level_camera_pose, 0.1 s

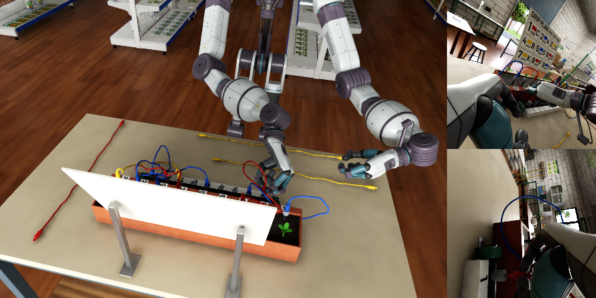R 160 773 673, -54 68 -50, 57 -14 -81, 0, tips 23 40 133, 28 66 135, 9 55 79. L 418 717 758, -77 43 47, 52 -1 85, 13, tips 24 -35 133, 26 -82 135, 9 -54 93. Base. Camera 861, 3 66 75, 100 -4 0
R540693418446568450557486419000t500500500i500500500m500500500 L604679440423543547552499585013t500500500i500500500m500500500 B500500500

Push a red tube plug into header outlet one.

R540694418445566449558485420000t503516493i503486491
